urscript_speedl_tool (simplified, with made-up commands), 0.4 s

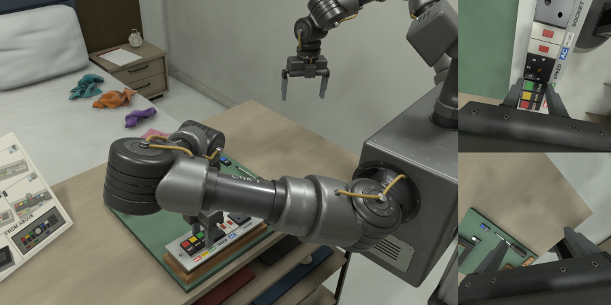R 231 597 1134, 0 100 0, 99 0 12, 110. L -64 766 704, 0 100 0, 66 0 -76, 43. Base. Camera 848, 0 59 81, 100 0 0

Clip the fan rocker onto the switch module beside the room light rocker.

right: speedl(in_tool([0.000, 0.000, 0.000, 0.00, 0.00, 0.00]), a=5)
right: rq_move(0)
left: speedl(in_tool([0.000, 0.000, -0.001, -0.01, 0.00, 0.00]), a=5)
left: rq_move(120)
set_base([0.000, 0.000, 0.000])
